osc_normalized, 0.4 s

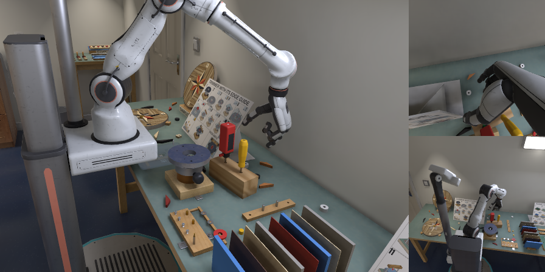R 566 -184 983, -34 54 -77, 61 -49 -62, 73, tips 22 4 177, 21 133 178, 8 62 105, -14 57 94, -30 55 84. Base. Camera -112 -1015 1434, 43 80 -41, 89 -45 4

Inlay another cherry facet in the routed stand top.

[0.083, 0.011, -0.003, -0.207, -0.210, 0.424, 0.30, 0.001, 0.086, -0.012, 0.000, -0.085, 0.001, 0.000, 0.000, 0.000, 0.000, 0.000, 0.000, 0.000, 0.000, 0.000, 0.000, 0.000, 0.000]
